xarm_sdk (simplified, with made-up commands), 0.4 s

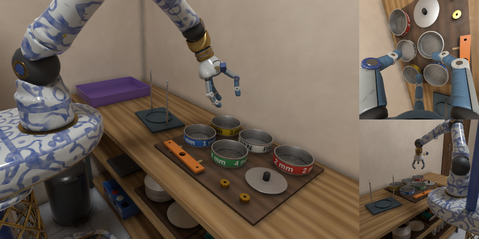R 537 -286 252, 26 -39 -88, -51 72 -47, 68, tips 0 -48 147, 34 19 147, -34 19 147. Base. Camera -156 -725 553, 66 61 -43, 69 -72 3
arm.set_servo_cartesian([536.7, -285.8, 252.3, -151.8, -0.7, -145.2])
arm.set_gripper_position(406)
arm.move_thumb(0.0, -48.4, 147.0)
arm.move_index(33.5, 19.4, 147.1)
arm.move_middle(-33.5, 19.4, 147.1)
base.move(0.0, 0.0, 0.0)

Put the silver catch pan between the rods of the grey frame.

arm.set_servo_cartesian([568.5, -283.0, 224.2, -156.1, -0.8, -145.3])
arm.set_gripper_position(218)
arm.move_thumb(0.0, -28.6, 146.1)
arm.move_index(22.1, 12.7, 146.1)
arm.move_middle(-22.0, 12.7, 146.1)
base.move(0.0, -0.2, 0.0)
